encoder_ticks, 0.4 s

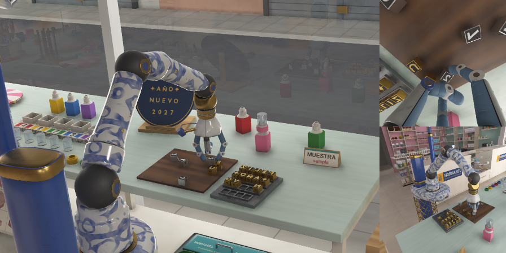R joints -5 43 -19 82 15 58 -33, 594 -68 34, 0 1 -100, 96 27 0, 36, tips 0 28 103, 20 11 147, -23 13 147. Torso joints 527. Base. Camera -1085 -830 938, 83 41 -39, 41 -91 -9
1994,2536,1834,2985,2224,2703,1667,36,0,28,103,20,11,147,-23,13,147,527,0,0,2048

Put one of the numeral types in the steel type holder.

1994,2535,1833,2985,2224,2703,1667,16,0,28,102,14,8,147,-13,8,146,527,0,0,2048
